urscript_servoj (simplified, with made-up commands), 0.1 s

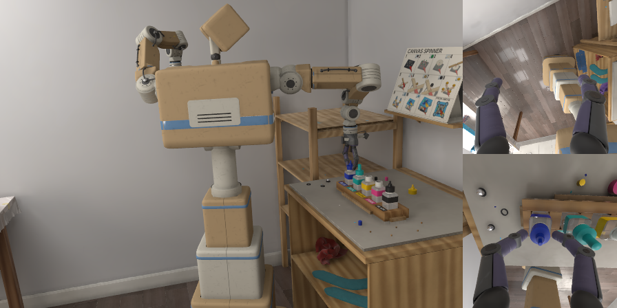R joints 15 89 -41 108 -65 -9 -93, 223 -528 130, 0 0 -100, -94 -33 0, 41, tips 0 -29 146, 0 29 146. L joints 138 13 -142 72 -72 55 -134, 455 280 450, 0 0 -100, 0 -100 0, 126, tips 0 75 146, 0 -74 147. Torso joints 627. Base. Camera -1634 -292 679, 96 15 -24, 14 -99 -8
right: servoj([0.2614, 1.5595, -0.7240, 1.8830, -1.1275, -0.1503, -1.6253])
right: rq_move(173)
right: set_thumb([0.000, -0.029, 0.146])
right: set_index([0.000, 0.029, 0.146])
left: servoj([2.4098, 0.2264, -2.4770, 1.2521, -1.2559, 0.9605, -2.3471])
left: rq_move(0)
left: set_thumb([0.000, 0.075, 0.146])
left: set_index([0.000, -0.074, 0.147])
set_torso([0.627])
set_base([0.000, 0.000, 0.0000])

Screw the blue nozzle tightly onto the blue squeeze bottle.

right: servoj([0.2616, 1.5571, -0.7244, 1.8792, -1.1285, -0.1505, -2.0205])
right: rq_move(183)
right: set_thumb([0.000, -0.024, 0.146])
right: set_index([0.000, 0.025, 0.146])
set_base([0.000, 0.000, 0.0001])
